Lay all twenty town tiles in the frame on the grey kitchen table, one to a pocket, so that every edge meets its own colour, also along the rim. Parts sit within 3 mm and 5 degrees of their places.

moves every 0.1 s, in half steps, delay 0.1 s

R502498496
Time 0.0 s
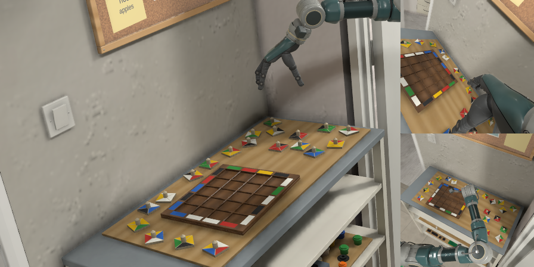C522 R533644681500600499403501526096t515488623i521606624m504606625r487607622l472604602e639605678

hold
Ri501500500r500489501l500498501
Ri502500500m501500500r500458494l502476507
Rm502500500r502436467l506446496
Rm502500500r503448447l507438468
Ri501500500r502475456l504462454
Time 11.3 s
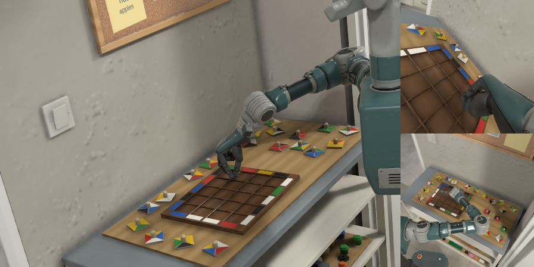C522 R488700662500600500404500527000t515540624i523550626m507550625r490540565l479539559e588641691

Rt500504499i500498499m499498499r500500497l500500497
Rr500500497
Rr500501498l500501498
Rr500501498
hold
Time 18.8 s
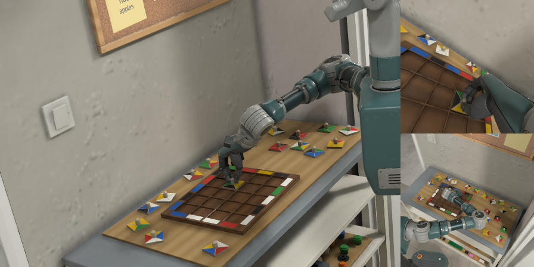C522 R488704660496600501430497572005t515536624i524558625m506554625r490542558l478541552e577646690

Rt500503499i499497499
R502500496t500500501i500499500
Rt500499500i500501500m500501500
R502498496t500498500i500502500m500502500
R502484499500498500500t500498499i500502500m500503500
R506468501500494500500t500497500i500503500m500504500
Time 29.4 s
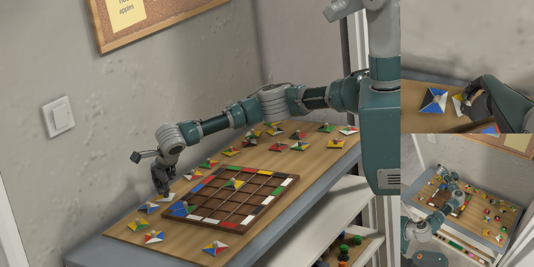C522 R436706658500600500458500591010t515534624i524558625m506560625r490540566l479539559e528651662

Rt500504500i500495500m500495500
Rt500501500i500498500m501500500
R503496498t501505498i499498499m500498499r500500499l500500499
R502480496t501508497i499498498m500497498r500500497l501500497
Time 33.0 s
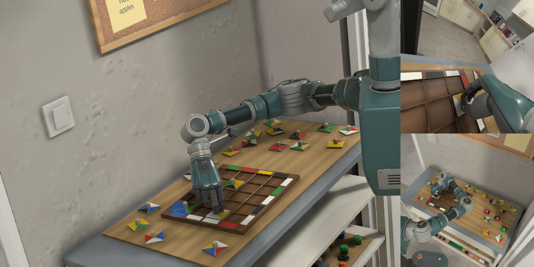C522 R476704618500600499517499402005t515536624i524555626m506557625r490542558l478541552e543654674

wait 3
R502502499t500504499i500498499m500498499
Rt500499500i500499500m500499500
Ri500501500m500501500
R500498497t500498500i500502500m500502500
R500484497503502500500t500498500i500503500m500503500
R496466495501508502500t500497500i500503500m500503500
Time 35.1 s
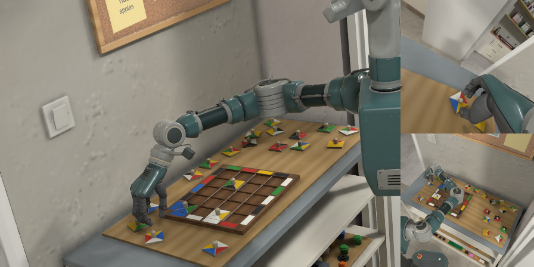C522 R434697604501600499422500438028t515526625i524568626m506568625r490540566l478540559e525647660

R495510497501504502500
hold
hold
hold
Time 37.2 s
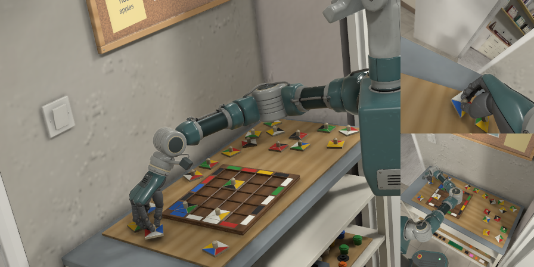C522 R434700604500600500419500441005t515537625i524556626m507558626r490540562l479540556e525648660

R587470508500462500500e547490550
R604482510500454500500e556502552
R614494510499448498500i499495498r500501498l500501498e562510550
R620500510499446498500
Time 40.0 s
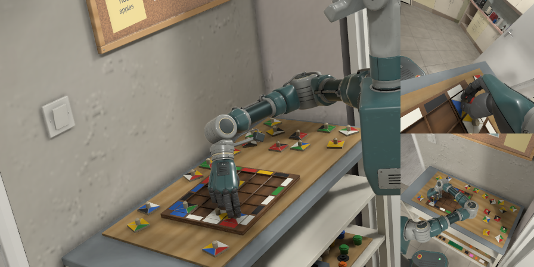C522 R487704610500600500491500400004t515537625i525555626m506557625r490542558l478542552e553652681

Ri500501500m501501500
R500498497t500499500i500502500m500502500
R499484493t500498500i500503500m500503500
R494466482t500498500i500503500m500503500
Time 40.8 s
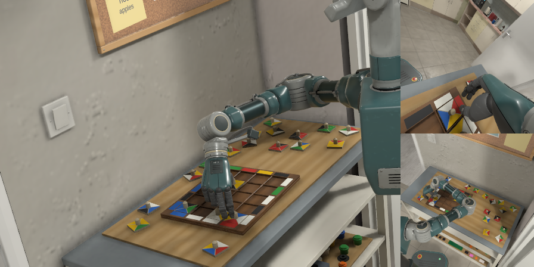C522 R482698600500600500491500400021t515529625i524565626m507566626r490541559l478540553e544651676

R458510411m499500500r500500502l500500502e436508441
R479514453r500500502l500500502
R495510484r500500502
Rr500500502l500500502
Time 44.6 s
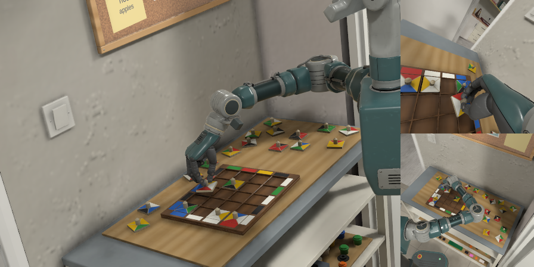C522 R469693645500600500406500465005t515536624i524557626m506555625r490542558l478541552e567643688

R499526547500526500500
R500528526503514500500
R501522507
R502510499
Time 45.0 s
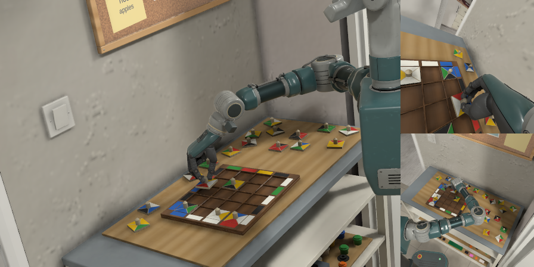C522 R468698657501600500401500485005t515536624i524557626m506555625r490542558l478541552e571644689

R500502497500500500500
R503500498
hold
hold
hold
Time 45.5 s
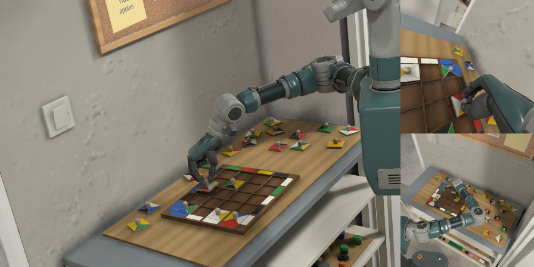C522 R468700657501600500401501485005t515536624i524557626m506555625r490542558l478541552e571645689

R502506496498502501500
R505514496e503500500
R506518498e500498500
R503516498501502502500
R500512497
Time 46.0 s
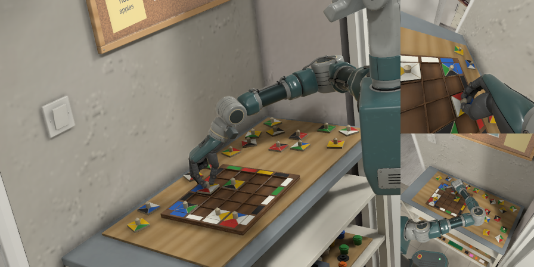C522 R469703657500600499401500486005t515536624i524557626m506555625r490542558l478541552e571645689

R500506497500500500500
hold
hold
hold
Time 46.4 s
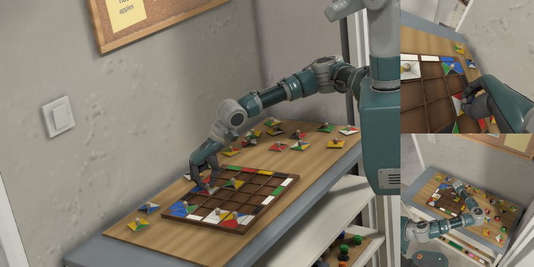C522 R469704657500600499401500487005t515536624i524557626m506555625r490542558l478541552e571645689

R503502498t501504499i499498499m500499499
Rt500501500i500499500m500500501
Rt500499500i500501500m500501500
R502500499t500498500i500502500m500502500
R500484500t500498500i500502500m500502500
R500464503t500497500i500503500m500503500
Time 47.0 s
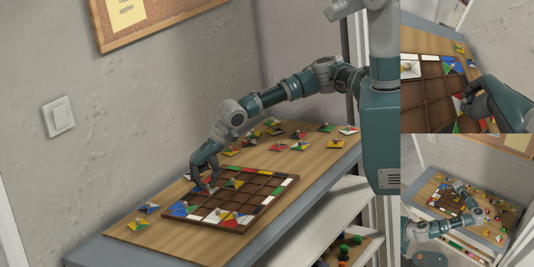C522 R469704657500600499401500487010t515534624i524559626m506557625r490542558l478541552e571645689

R494456518501502502500t500492500i500508500m500510500r500500502l500499502
R487462538t500492500i500509500m500510500l500498503
R475474568500504500500m500508500r500499506l500499502
R466486590500504500500i500503500l500500502
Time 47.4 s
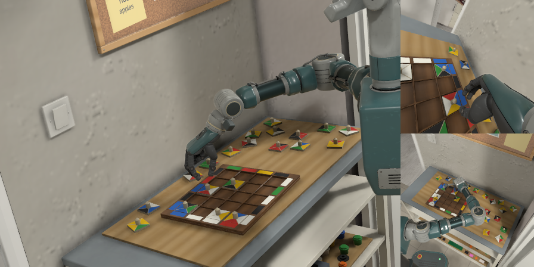C522 R466696665500600499401500488027t515526624i524568626m506567625r490541561l478540555e571643689

R465494598502504499500r500499505l501500502
R467498594503504500500r500500502
R474506577r500500502l500500502
R480514556501502502500l500500502
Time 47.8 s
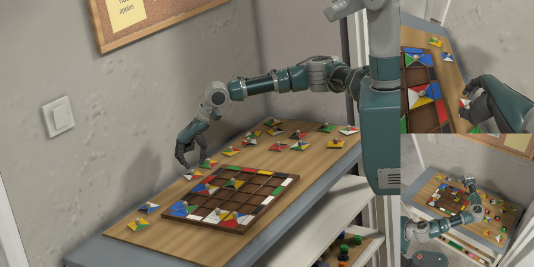C522 R459696683500600500400500490028t515525624i524569626m506568625r490540565l479540557e567643688

R489514531
R497514515
R501508504l501500501
hold
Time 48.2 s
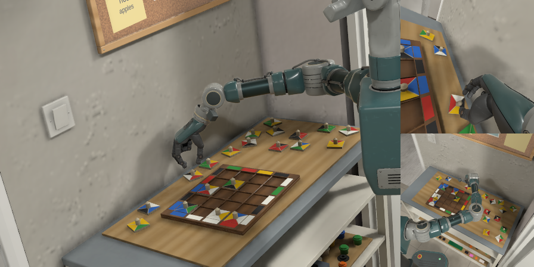C522 R457700690500600500400500491028t515525624i524569626m506568625r490540566l478540559e563645686

R500498497l500499501
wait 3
R502512496t500505500i500493500m500495500
R501524494e493504498
R501530494t500505500i499493499m500495500
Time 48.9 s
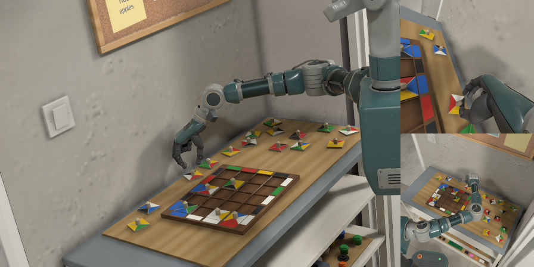C522 R457700689500600500400500491027t515526624i524568626m506567625r490540566l478539560e563646686

R500524497t500504500i499493499m500495500
R502516496t500504500i500494500m500495500
Rt500504500m500495500
Rt500504500i500495500m500494500
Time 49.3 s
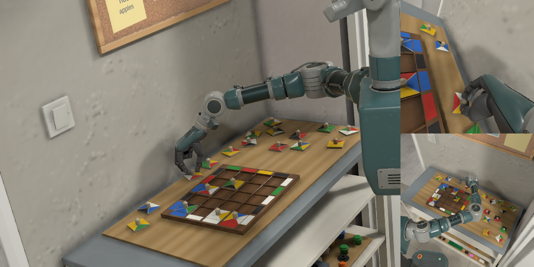C522 R456706689500600500400500491012t515532624i524558625m506560626r490540566l478539560e563647686

R502498499t500504500i500494500m500494500
Rt500501500m500499500
Rt500506498i499498498m500499498r500500499l501500499
R502496496t501509497i499498498m500498498r500500497l501500497
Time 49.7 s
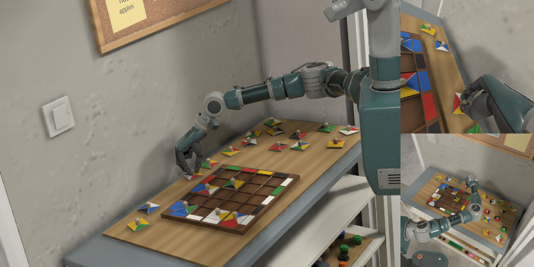C522 R456706689500600500400500491007t515533625i524554626m506556626r490540566l478539560e563647686

R503480495t501508497i499499498
R507460487500504500500t501504499r500500497l501500497
R520448467500518500500r500500497
R531448443502534499500l500501498
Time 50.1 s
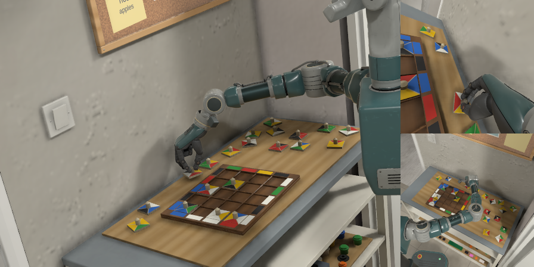C522 R457702688500600500400500492006t515535624i524555625m507557626r490540563l479539557e564646686

R540460425500548497500t501505499r500501498
R544474417499558498500t501506498r500501498l500501499
R546486413499566498500t501507498i499497499m499496498r500501498l500501498
R550492405499574498500r500501498
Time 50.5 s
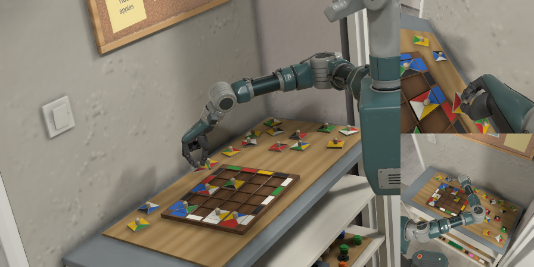C522 R465694675501600500403501523006t515535624i524555625m507557625r490541561l479540555e570641689

R554500397499580498500r500501498
R552512404500574500500t500506498l500501499
R544522420502562499500
R531530445500542497500
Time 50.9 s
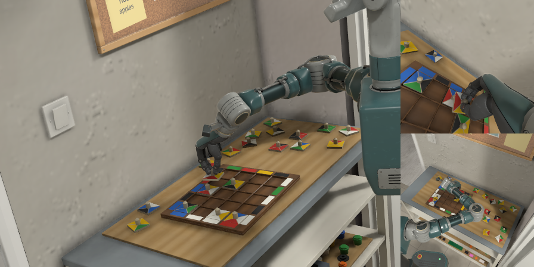C522 R476694654499600500431499573005t515535624i524555625m506556625r490542558l478541553e561645686

R517532469500524497500
R507524487
R505512493
R502502496499500498500
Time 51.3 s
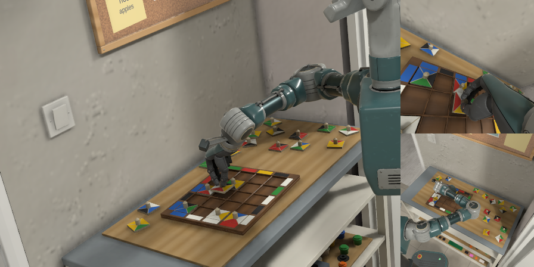C522 R479700649500600500443499582005t515535624i524555625m506556625r490542558l478541552e557648684

hold
hold
R503506498500494500500
R505512496500490500500
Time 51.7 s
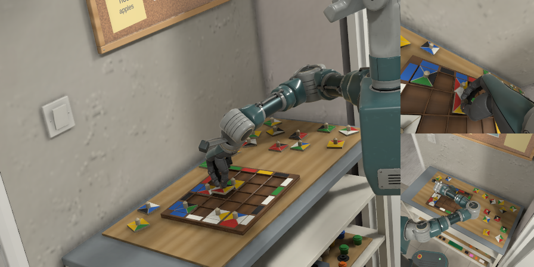C522 R479700649500600500443500583005t515535624i524555625m506556625r490542558l478541552e557648684

R505516496
R503516498
R500512497
R500506497
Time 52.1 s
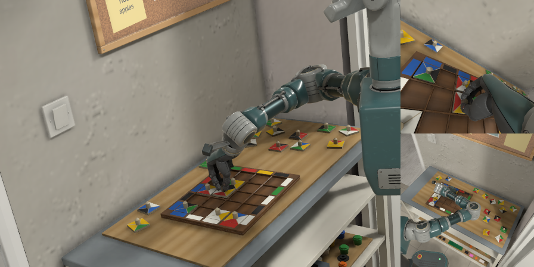C522 R480703649501600500440501580005t515535624i524555625m506556625r490542558l478541552e558649684

hold
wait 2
R502502499t500503499i500498499m500499499
Rt500499500i500500501m500499500
Ri500501500m500501500
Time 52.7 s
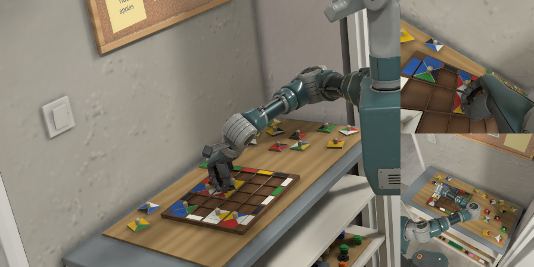C522 R480704649500600500440500580006t515534624i524555625m506556625r490542558l478541552e558649684

R502498499t500499500i500502500m500502500
R502482499t500498500i500503499m500503500
R500464503501504502500t500497500i500503500m500503500
R496458518501510502500t500491500i500511500m500509500r500500502l500500502
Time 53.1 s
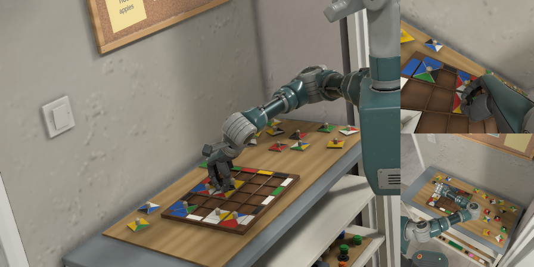C522 R480701649500600500441500581011t515532624i524558625m506559625r490542558l478541552e558648684

R492462539500514500500t500493500m500509500r500500504l500500503
R490476569500520500500l501498505e513482507
R485486591500526500500r500500503l500499503e517482509
R483494608500530500500
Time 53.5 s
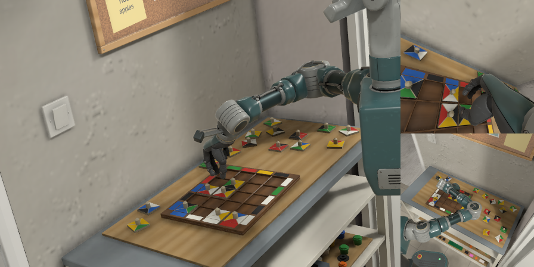C522 R478696659500600500450500587027t515525624i524567625m506568625r490542562l479540556e560646685

R480494617501532502500m501500500r500500502l500500502
R480498620501532502500
R481498619501532502500r500500502
R483500608501530502500r500499501
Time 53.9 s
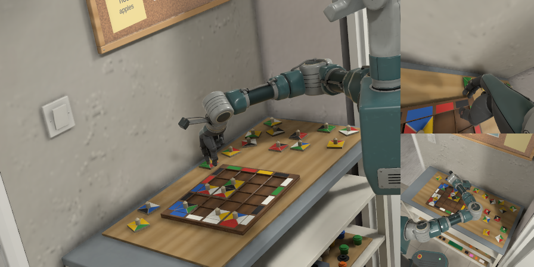C522 R473696687500600499474501596028t515525624i524568625m507568625r490542564l478540559e561644686

R484500594501526502500r500499501l501499501e479496493
R487506574503520500500e478498492
R490510556503516500500r500499501e481500492
R495516532
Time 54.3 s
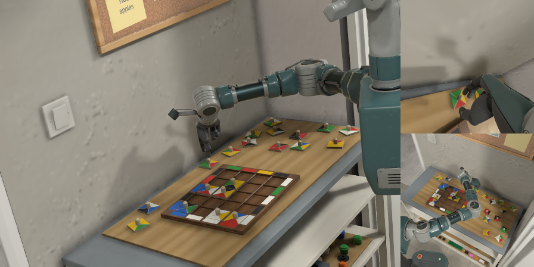C522 R469697704500600500489501599028t515525624i524568625m507568625r490541565l479539560e557644684

R500514516501504502500
R501508504
R502502499
hold
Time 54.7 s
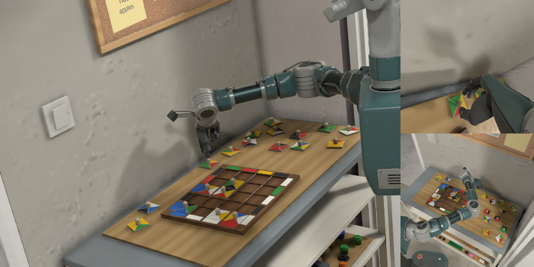C522 R469699706500600500491500600028t515525624i524568625m507568625r490540566l479539560e557645684

R502500496
hold
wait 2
R502512499t500504500i500495500m500496500
R502526499
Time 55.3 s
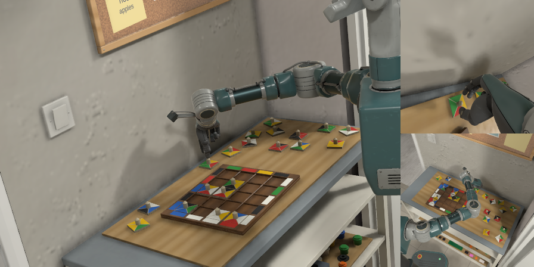C522 R469700706500600500491500600026t515526624i524567625m507567625r490540566l479539560e557645684

R502532499m500496500
R500524497t500503500i500495500m500495500
R502514496t500503500i500495500
R500506497t500503500i500495500m500495500
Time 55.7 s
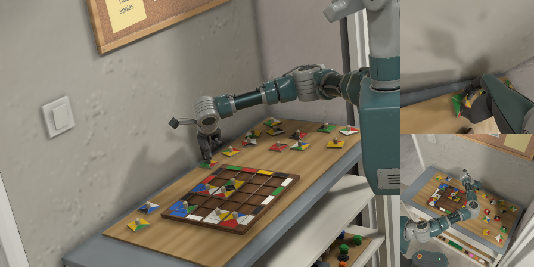C522 R469706706500600500491500600017t515530624i524561625m507562625r490540566l479539560e556647683

Rt500503500i500495500m500495500
Rt500503500i500495500m500495500
Rt500503500i500495500m500495500
Rt500501500i499494500m500495500
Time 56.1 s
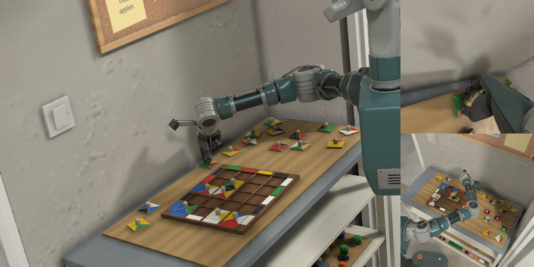C522 R469706706500600500491500600008t515533624i524555626m507556625r490540566l479539560e556648683

Rt500503499i499499499m499499499
Rt500507498i499498498m499498498r500500497l500500498
R503488498
R502470496t500506499i500498500r500500497l501500497
